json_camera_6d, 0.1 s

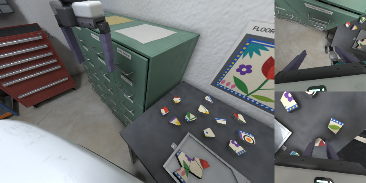R 528 352 315, 0 69 72, 98 16 -16, 44. L -150 -101 358, 0 69 72, 91 30 -29, 128. Base. Camera 500, 0 -69 -72
{"right": {"position": [0.528, 0.352, 0.315], "rotation": [0.221, -0.704, 0.675, 0.975, 0.158, -0.155], "gripper": 0.044}, "left": {"position": [-0.150, -0.101, 0.358], "rotation": [0.412, -0.657, 0.631, 0.911, 0.297, -0.286], "gripper": 0.128}, "base": [0.000, 0.000, 0.000]}

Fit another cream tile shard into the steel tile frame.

{"right": {"position": [0.528, 0.345, 0.308], "rotation": [0.221, -0.705, 0.674, 0.975, 0.158, -0.155], "gripper": 0.034}, "left": {"position": [-0.150, -0.101, 0.358], "rotation": [0.412, -0.657, 0.631, 0.911, 0.297, -0.286], "gripper": 0.128}, "base": [0.000, 0.000, 0.000]}
